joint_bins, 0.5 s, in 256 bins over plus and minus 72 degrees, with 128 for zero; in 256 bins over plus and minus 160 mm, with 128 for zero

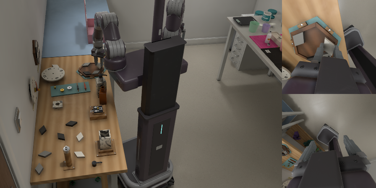R joints 44 10 13 135 0 22 -1, 246 -366 276, 0 0 -100, -68 -73 0, 94. L joints -10 49 49 50 0 32 -39, 494 112 56, -1 0 -100, -75 -67 1, 35. Torso joints 825. Base. Camera -1233 799 1336, 65 -40 -64, -49 -87 5

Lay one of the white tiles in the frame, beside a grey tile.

128 128 128 128 128 128 128 255 128 129 129 128 127 125 128 73 128 128 128 128
